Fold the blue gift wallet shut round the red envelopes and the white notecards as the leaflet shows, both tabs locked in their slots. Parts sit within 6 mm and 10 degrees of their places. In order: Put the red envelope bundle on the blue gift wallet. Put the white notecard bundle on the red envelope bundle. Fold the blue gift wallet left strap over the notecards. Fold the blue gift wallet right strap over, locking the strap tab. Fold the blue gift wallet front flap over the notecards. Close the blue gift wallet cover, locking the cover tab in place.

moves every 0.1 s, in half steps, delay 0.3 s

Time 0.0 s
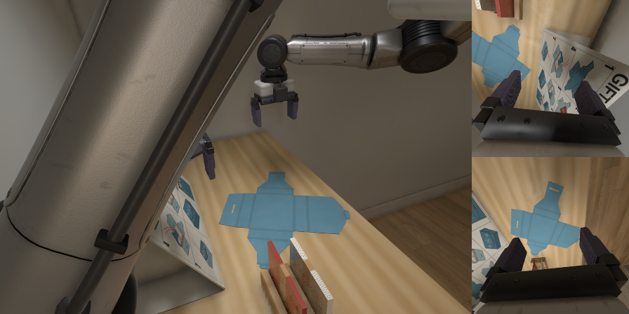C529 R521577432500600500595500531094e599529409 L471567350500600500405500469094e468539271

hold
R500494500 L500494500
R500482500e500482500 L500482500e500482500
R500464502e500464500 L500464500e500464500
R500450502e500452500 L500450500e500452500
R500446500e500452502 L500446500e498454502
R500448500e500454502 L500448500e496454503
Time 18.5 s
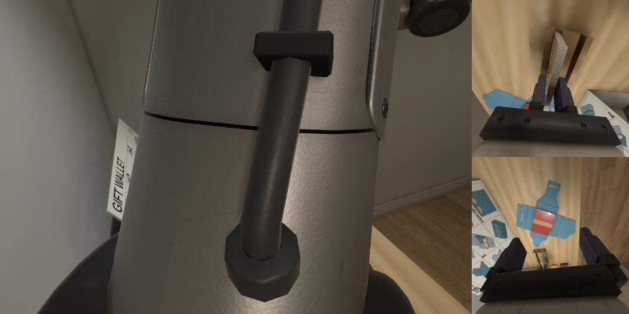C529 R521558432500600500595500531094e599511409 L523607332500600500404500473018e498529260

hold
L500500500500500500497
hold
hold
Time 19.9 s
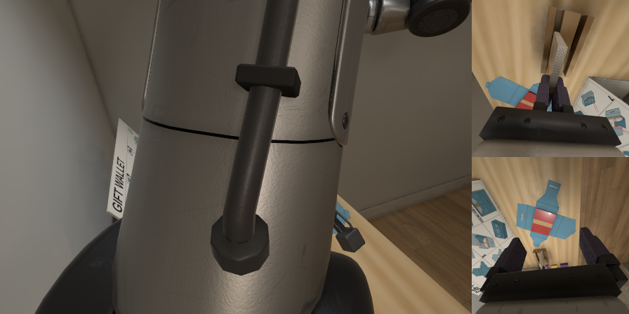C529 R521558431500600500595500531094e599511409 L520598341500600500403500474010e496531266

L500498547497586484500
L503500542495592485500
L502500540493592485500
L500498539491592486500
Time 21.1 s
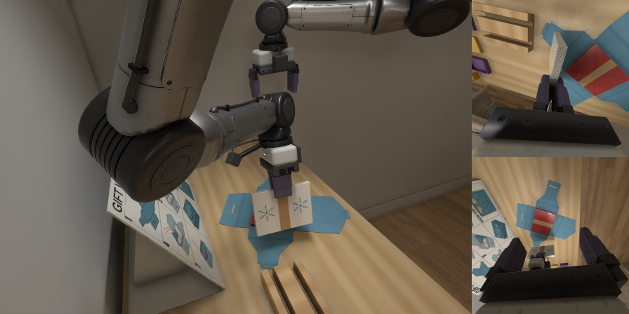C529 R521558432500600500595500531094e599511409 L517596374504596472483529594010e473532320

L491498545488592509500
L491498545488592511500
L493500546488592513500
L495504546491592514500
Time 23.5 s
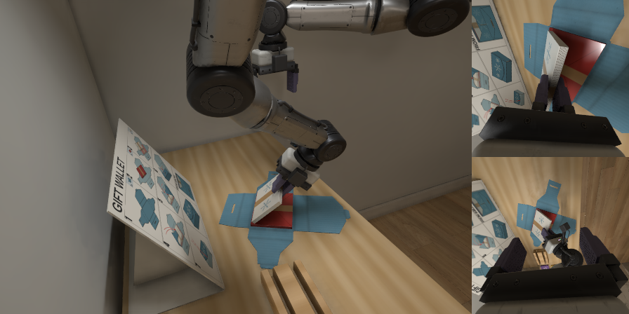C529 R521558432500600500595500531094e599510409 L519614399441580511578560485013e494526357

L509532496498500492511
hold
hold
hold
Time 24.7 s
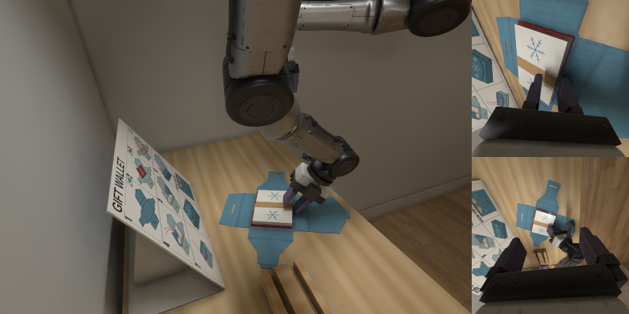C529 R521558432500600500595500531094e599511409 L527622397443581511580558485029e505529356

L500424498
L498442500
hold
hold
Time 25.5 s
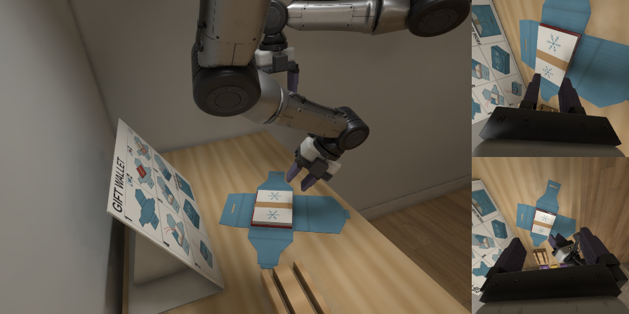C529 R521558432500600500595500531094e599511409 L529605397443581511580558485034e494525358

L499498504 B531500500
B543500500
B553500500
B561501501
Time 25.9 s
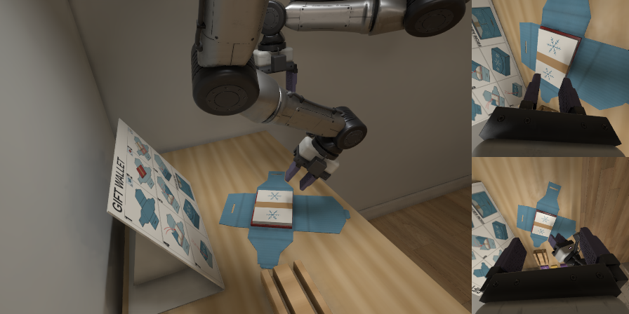C529 R520558435500600500595500531094e599511412 L528606400443581511580558485034e494525361

B566501501
B568500501
B568500500
B565500500
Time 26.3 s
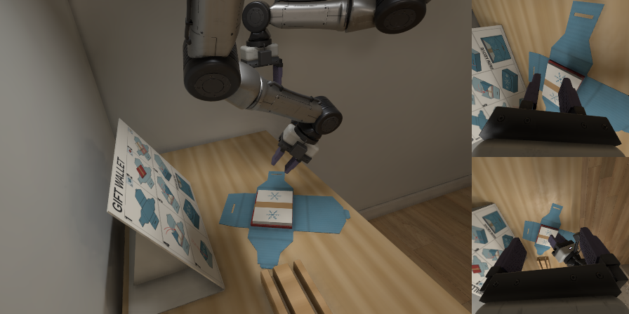C529 R512558456500600500595500531094e592511431 L520605422443581511580558485034e487525380

B559500500
B550500500
B539500500
B527500500
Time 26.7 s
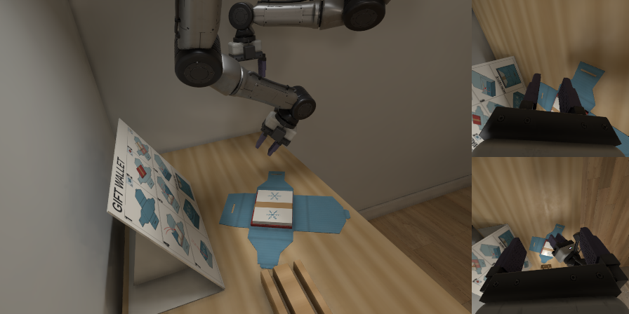C529 R503557483500600500595500532094e583511457 L511605448443581511580558485034e478525406

B514500500
hold
hold
hold
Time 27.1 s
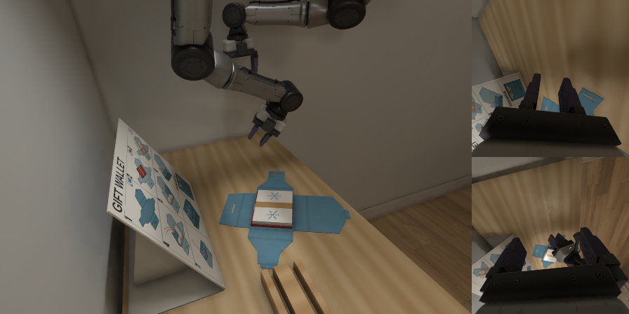C529 R499557497500600500595500532094e578510473 L507605462443581511580558485034e473525422

hold
hold
hold
R505514493500484500460 L499504476499500494466
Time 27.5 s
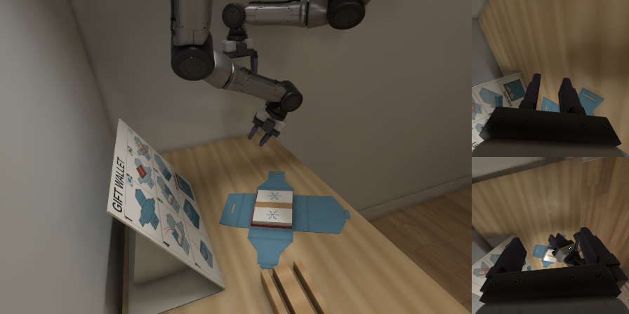C529 R499558497500600500595500532094e577511474 L507605462443581511580558485034e472525423

R511530483500464500460 L495510448498500488500
R518552470500440500460 L491518408496500482500
R522566461500420500460 L491522386495500477500
R528576455498410498460 L491524369494500473500
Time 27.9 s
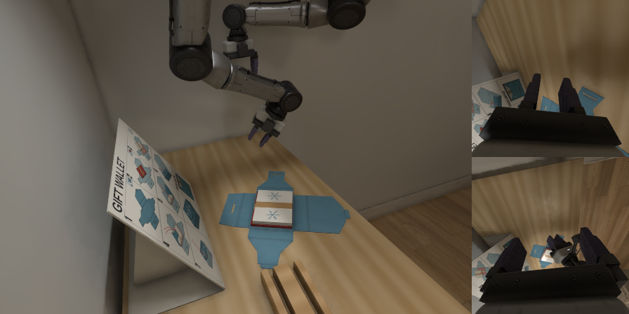C529 R499559496500600500592500538094e578511474 L507606459445583510581556485034e471525422

R529578455498408498460 L490526365494500471500
R528578457500408498460 L490526365494500471500
R530578457500406500460e518510496 L490524365494500471500
R528578457500406500460e514508497 L490524365494500471500
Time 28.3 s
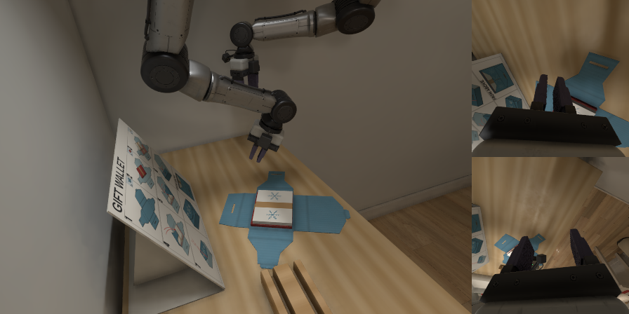C529 R504573488501600500558500582060e583514473 L505610436460591508590541483010e459528410

R528576459500406500463 L491522367496500470500
R528576457500406498500 L491522367496500472500
R528576455500406498500 L491522367494500473500
R528578457500408498500 L492524383495500477500
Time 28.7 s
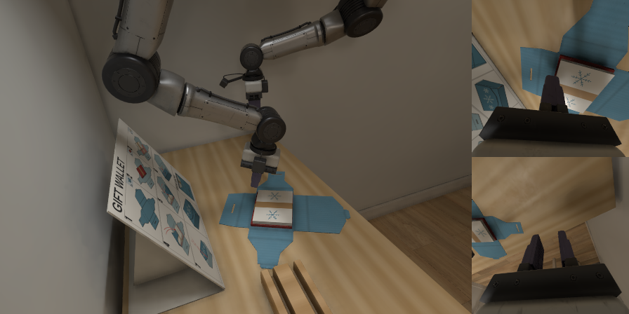C529 R510589480501600500495500600024e586517472 L503615409479598504596521482000e447527392

R528578457500408500500 L491524408496500482500
R528578457500406500500 L494522442498500490500
R528576457500410500500e488512482 L498520470
R523570465502424500500e483512477
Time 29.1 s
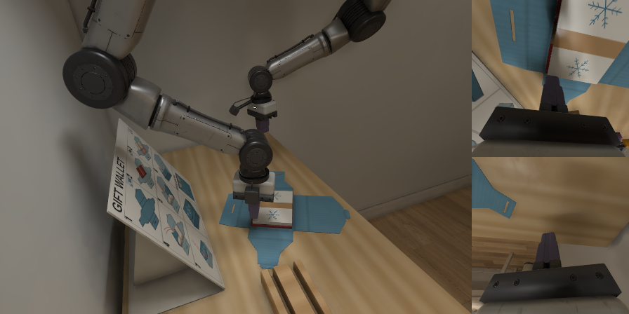C529 R516605471502600501435500576000e587519469 L501620383497600501598503482000e439524377

R521564471502444500500 L500504498
R512548479500468500500
R508530488
R504514497500498500500
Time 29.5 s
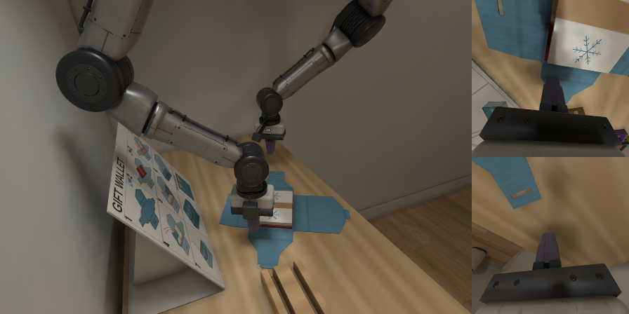C529 R521620463501600503404500527000e585522465 L501623377500600500598500482000e439524372

R500504500 L500500502
hold
hold
L500508502
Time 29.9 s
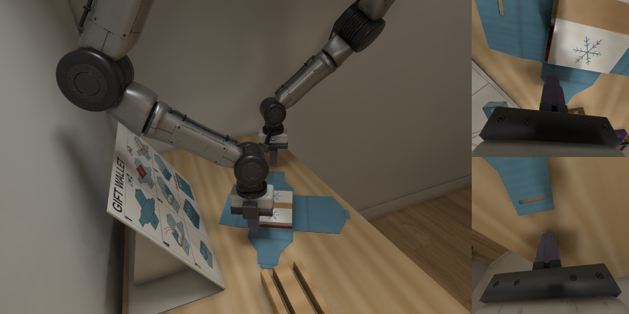C529 R523626461501600503402500518000e583525460 L501623377500600500598500482000e439524372

L500518502
L500530502
L500534500
L500526500
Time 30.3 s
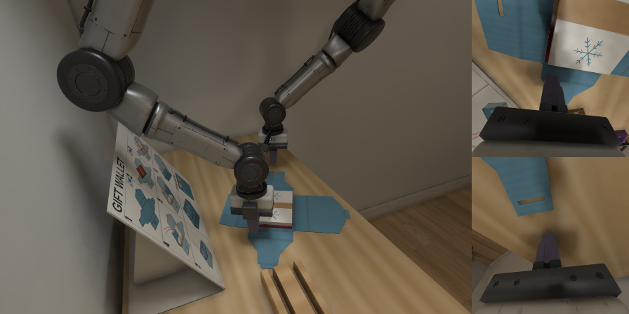C529 R522626460501600503402500518000e583525460 L501624377500600500598501482000e439524372

L500516500
L499508504
L498508509
L492508522
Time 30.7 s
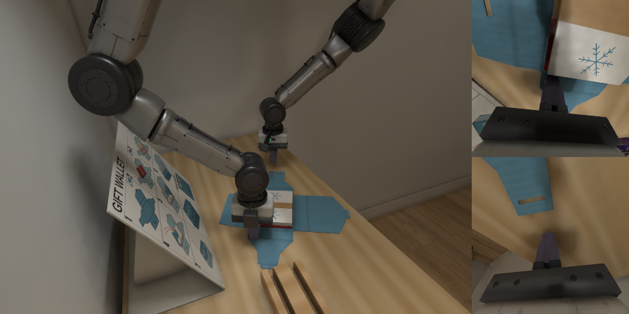C529 R522626460501600503402500518000e583525460 L501630378499600500598501482000e442527373

L489506537
L485508546
L486508540500498500500
hold
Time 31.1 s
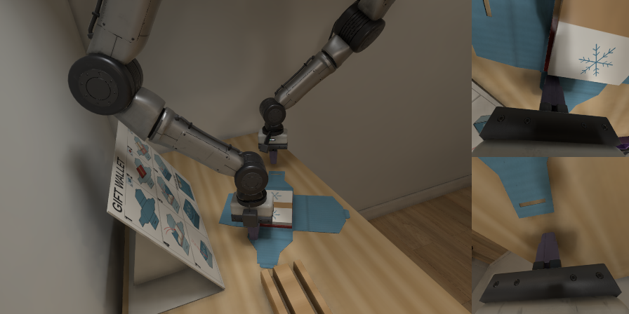C529 R522626460501600502402500518000e582525460 L500629379500600500598500482000e442526374

L494508511
hold
hold
hold
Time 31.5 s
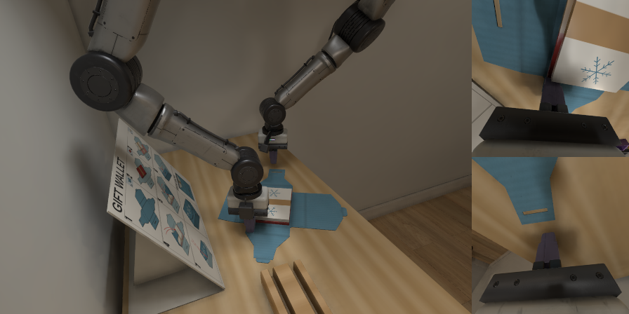C529 R522626460501600503402500518000e582525460 L499630385500600500598500483000e441526377

L496508501
L492508502
L484508501
L474506503
L466508505
L468508505
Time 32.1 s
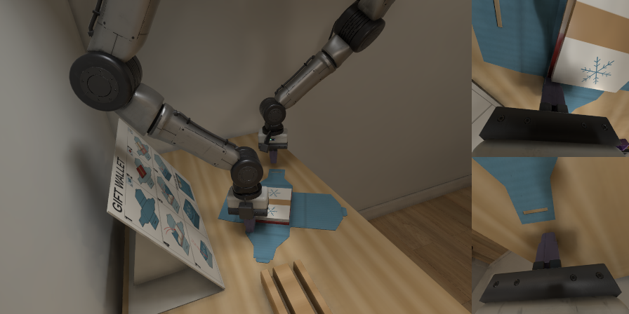C529 R522626460501600503402500518000e583525460 L499630385501600500598499483000e441525377

L484508501
L496508499
hold
hold
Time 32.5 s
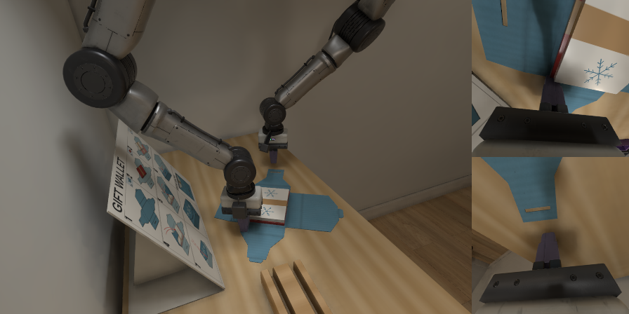C529 R523626460501600503402500518000e583525460 L494629386501600500598499482000e439524377

hold
R505504495500504500500
R510510490500508500500
R513516485500510500500
R512518487500508500500
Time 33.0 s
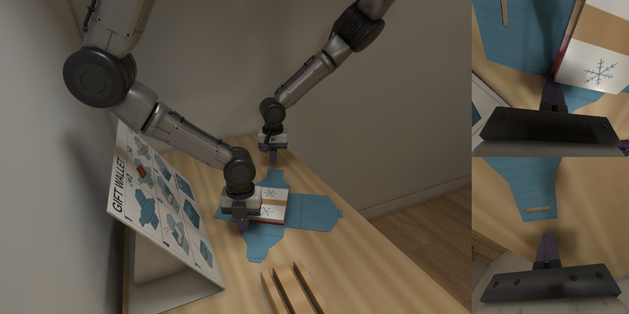C529 R522626461501600503402500518000e583525460 L494630386500600500598500483000e439524377

R507514492
R502510498
hold
hold
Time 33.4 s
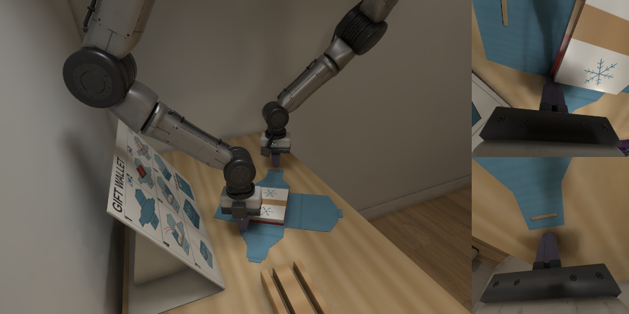C529 R525629458501600503403500524000e584526458 L494630386500600500598500483000e439524377

hold
hold
R502500498 L500508498500508500500
R501502494 L500508498500514500500
R500502490 L500510498500512500500
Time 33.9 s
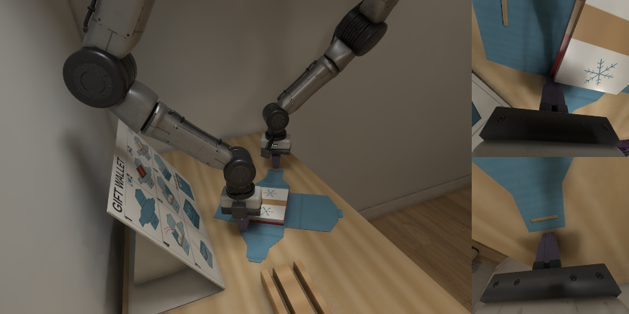C529 R524630458501600503403500524000e583527457 L494630386500600500598500483000e439524377

R498502488
R498502488
R498502490
hold
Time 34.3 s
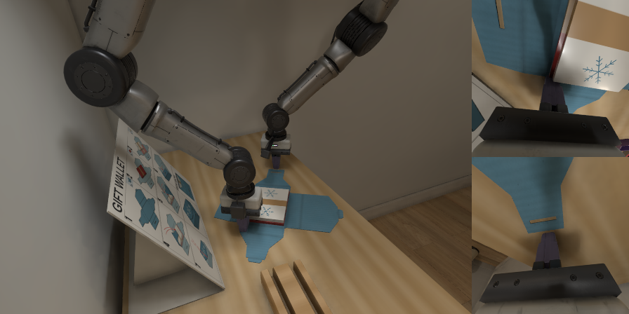C529 R524630457501600503403500524000e583527457 L494630385500600500597500476000e439524378

hold
R501498494
R501492494
R499482494498500500500
R496472493496500501500
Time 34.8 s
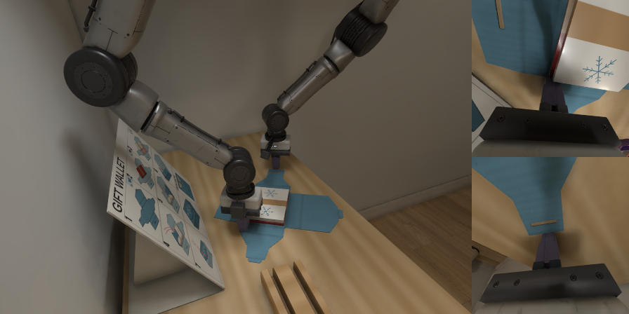C529 R524630456501600503403500524000e583527457 L494630385500600500597500476000e439524378

R495458487493500504500
R493450477487500505500
R491446465484500503500
R488448451484500503500e515488523
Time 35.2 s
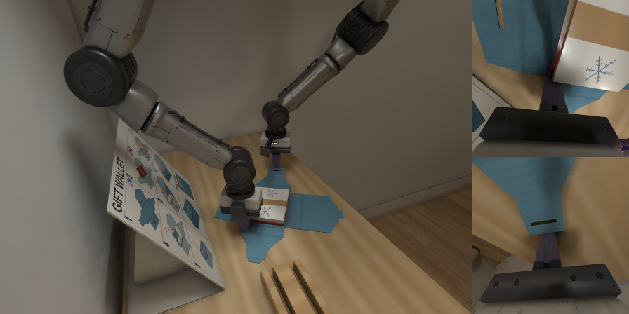C529 R524627456501600502403500524000e585526459 L494630385500600500597500476000e439524378

R486460442484500503500
R485474438484500503500
R484490432484500503500
R484502432485500505500
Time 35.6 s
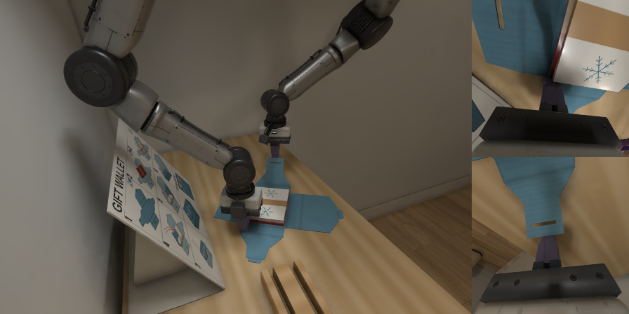C529 R523616450498600494403500524000e590524465 L494630385500600500597500476000e439524378

R486520444483500506500
R491536459484500503500
R496550482488500502500
R502558502496500501500
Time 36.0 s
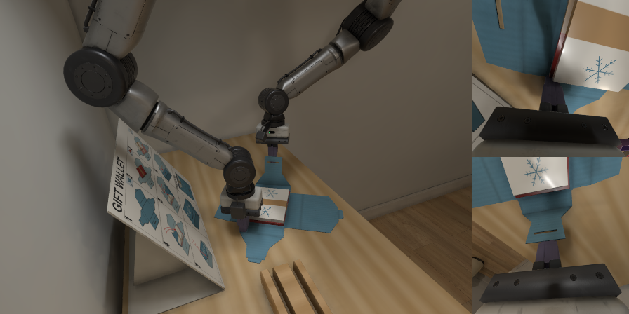C529 R519613437496598483403500524000e589525462 L494630385500600500597500476000e439524378

R504554511504500499500
R504544511512500498500
R502530512523500495500
R504520509531500492500
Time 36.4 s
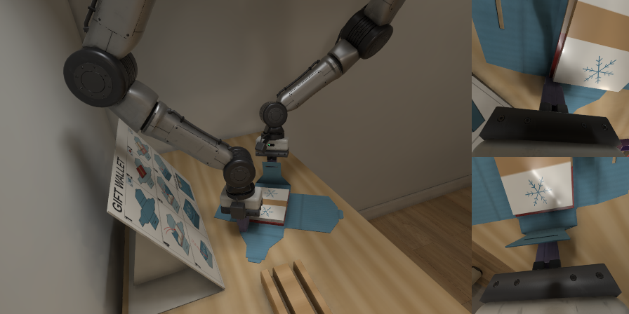C529 R518622432494597475403500524000e586529455 L494630385500600500597500476000e439524378

R501508506529500492500
R501504504522500496500
R500504498512500498500
R498502490
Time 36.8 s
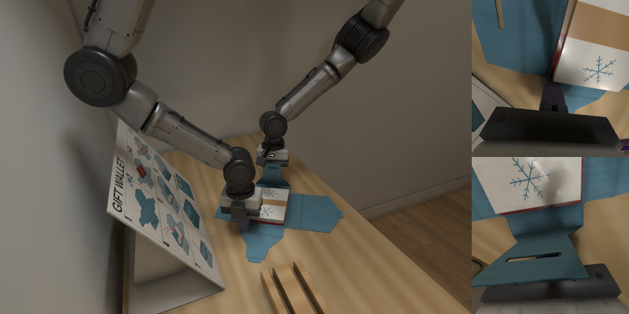C529 R519629434497599488403500524000e582531450 L494630385500600500597500476000e439524378

R498500488
hold
R499496494496500501500
R498492492494500501500
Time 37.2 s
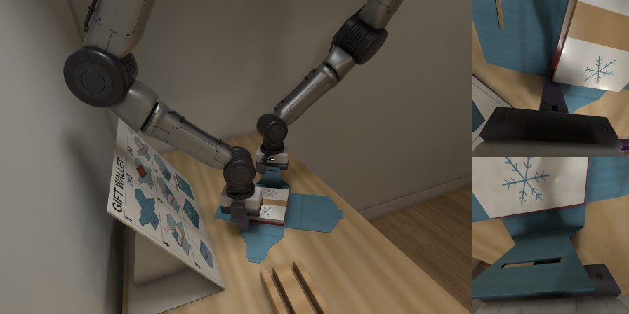C529 R519630434499600499403500524000e580531448 L494630385500600500597500476000e439524378

R498484488492500502500
R496476482492500502500
R494474471492500502500e505494513
R490476461
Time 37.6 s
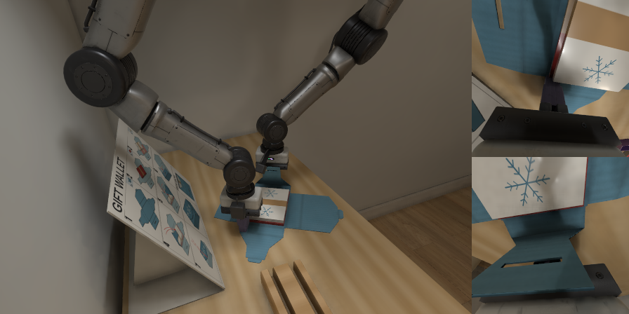C529 R519629434499600498403500524000e580531449 L494630385500600500597500476000e439524378

R490486461
R493494469
R500500492494502501500
R504502509490502502500
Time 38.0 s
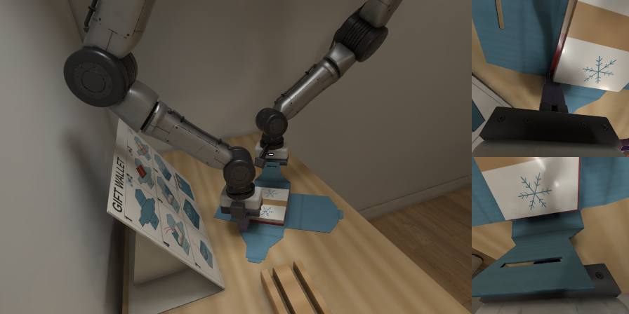C529 R518624430498600494403500524000e581530452 L494630385500600500597500476000e439524378

R507502523488500502500
R506498521486500503500
R502488508480500504500
R498482492477500507500
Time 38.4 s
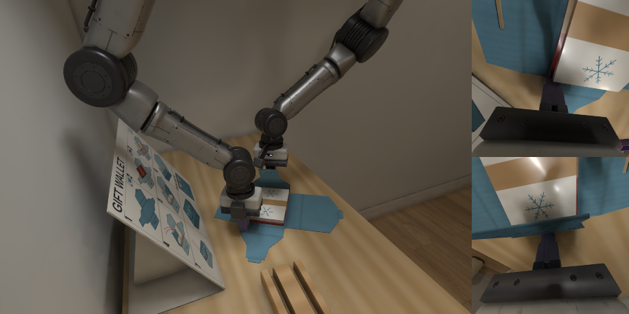C529 R517623427497600490403500525000e582530451 L494630385500600500597500476000e439524378

R498484490483500506500
R501494494
hold
hold
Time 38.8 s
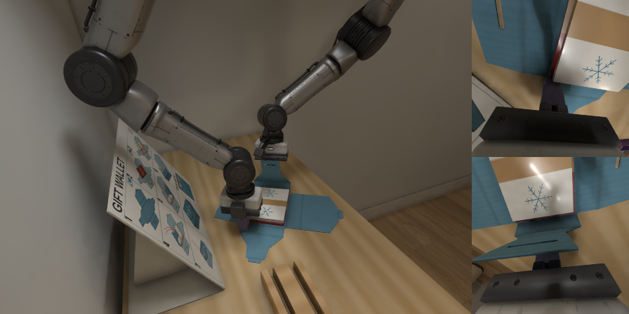C529 R517621429494597478403500524000e585529454 L494630385500600500597500476000e439524378

hold
hold
R502502500
R504502497
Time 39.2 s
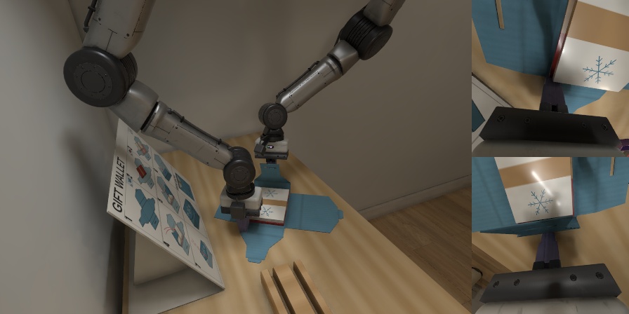C529 R517621428493597475403500524000e586529455 L494630385500600500597500476000e439524378

hold
hold
hold
R502502498498500500500
R501506494496502501500
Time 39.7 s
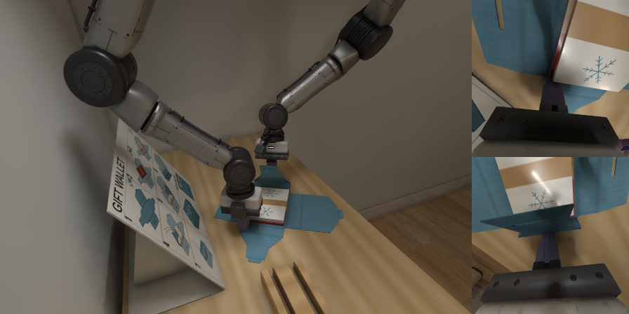C529 R517621428493597475403500524000e586529455 L494630385500600500597500476000e439524378

R501510487496502501500
R501512484
R500510482504500497500
R498506482511500496500
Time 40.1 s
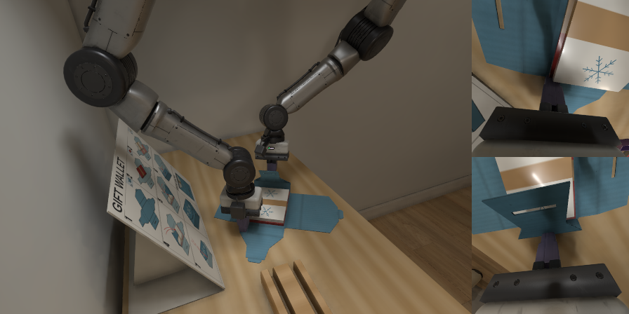C529 R517621427493596473403500525000e586530454 L494630385500600500597500476000e439524378

R497502486515500495500
R498504488516500497500
hold
hold
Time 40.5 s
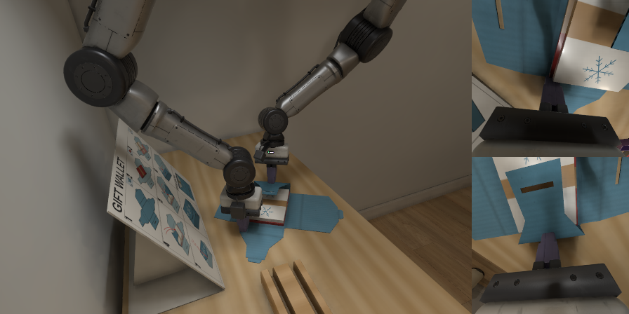C529 R517622424494597477403500525000e584531452 L494630385500600500597500476000e439524378

R502506502502500500500
hold
hold
R502510502
R503512504 L500508498
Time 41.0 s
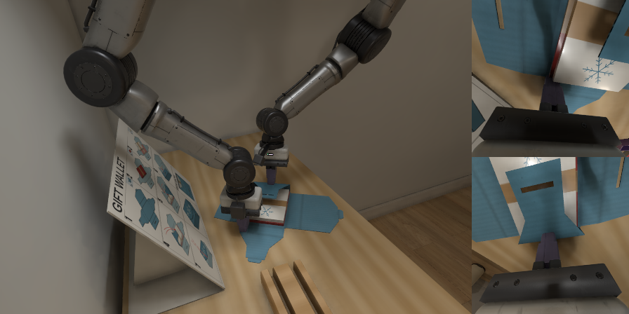C529 R516622423495598483403500525000e583531451 L494630385500600500597500476000e439524378

R503514504 L498502492
L501496484500502500500
L503490454498502500500
L505486427498502500500
L508490402498502500500
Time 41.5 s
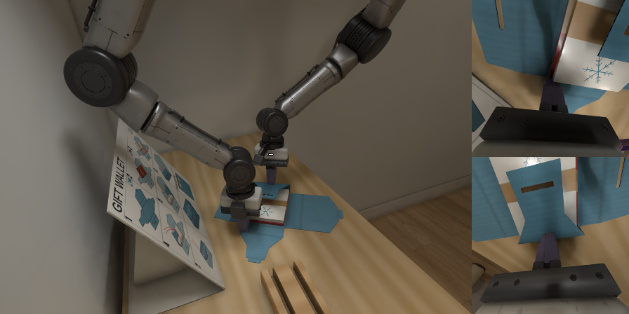C529 R517622423495598483403500525000e583531451 L494630385500600500597500476000e439524378

L512496391498502500500
L514500391496500501500
L511502404
L504508432
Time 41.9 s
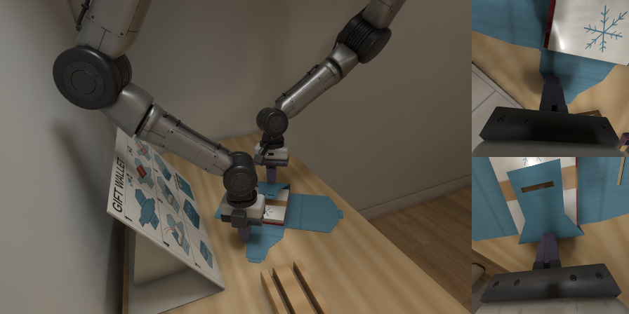C529 R517622423495598483403500525000e583531451 L495628373500600499597500475000e438523371

L499512457
L498512482
L501508494
L500504500
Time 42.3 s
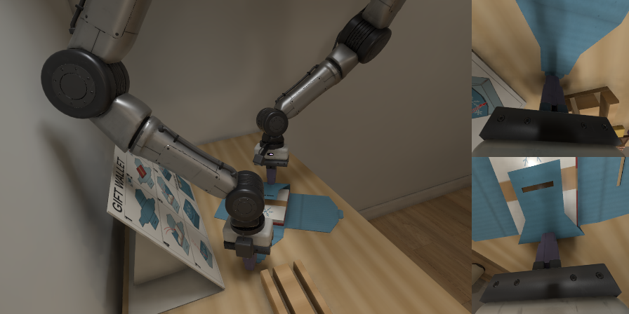C529 R517622423495598483403500525000e583531451 L497628354500600498597500474000e440524361

L500502500
hold
hold
L500502502
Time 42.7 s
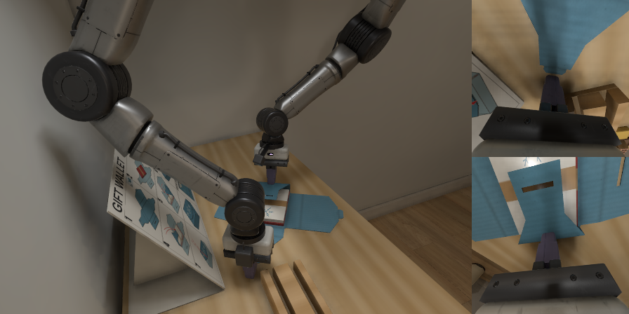C529 R517622423495598483403500525000e583531451 L497630351500600498597500475000e441525360

R500512500 L503502504
L504502507
L504500511
L504500511
L502500508
R500512500
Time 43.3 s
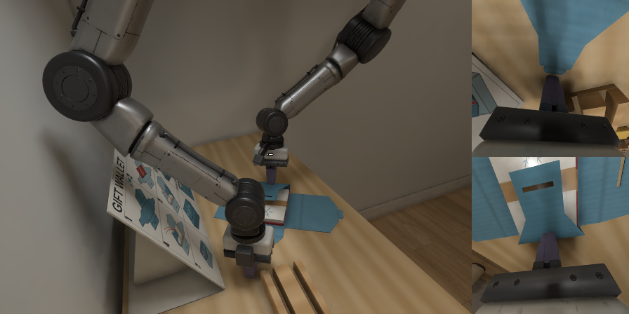C529 R516622423496598483403500525000e583531451 L497630351499600497597500475000e441525360

hold
L501498506
L501494506
L501484506
